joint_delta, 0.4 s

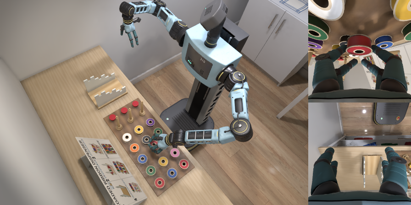R joints -62 73 88 122 97 -115 -73, 296 -453 289, 0 0 -100, 0 100 0, 112, tips 19 -66 131, 19 66 131, -19 66 131, -19 -66 131. L joints 94 55 -122 100 -92 21 88, 553 171 82, 44 -47 -77, 73 68 0, 50, tips 19 32 131, 19 -34 131, -19 -12 128, -19 12 128. Torso joints 694. Base. Camera 860 525 1333, -33 -40 -86, -81 59 4

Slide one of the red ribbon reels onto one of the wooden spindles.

R501501501499501499501500 L591455510596442567640486t500491499i500515498m500492502r500508502 T499 B500500500
